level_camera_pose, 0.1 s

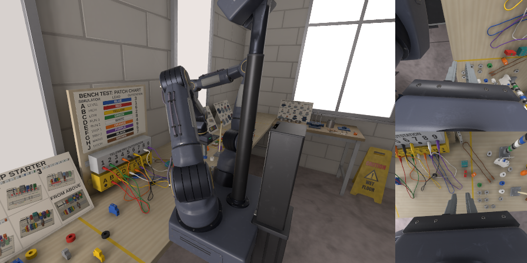R -62 315 1119, -22 97 13, 50 0 86, 21. L 47 445 970, 13 98 16, -76 0 65, 20. Base. Camera 679, 1 32 95, 100 -4 0
R485579530478597513550500586021 L512611492513598516424500565020 B500500500

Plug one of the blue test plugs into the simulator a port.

R484579530478597513550500586021 L511611493513598516424500565020 B447501501
